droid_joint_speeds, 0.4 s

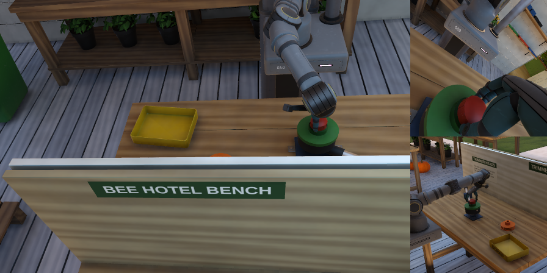R joints 19 74 65 42 -35 114 -135, 512 47 123, 0 0 -100, -93 37 0, 42, tips 13 11 104, 18 66 106, 3 65 106. Torso joints 557. Base. Camera 1263 -109 918, -65 -16 -74, -9 99 -13

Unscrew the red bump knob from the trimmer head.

[0.00, 0.00, 0.00, 0.00, 0.00, 0.00, 0.00, 0.33, 0.000, -0.014, 0.000, 0.000, 0.018, 0.000, 0.002, 0.020, 0.001, 0.000, 0.000, 0.000, 0.000]
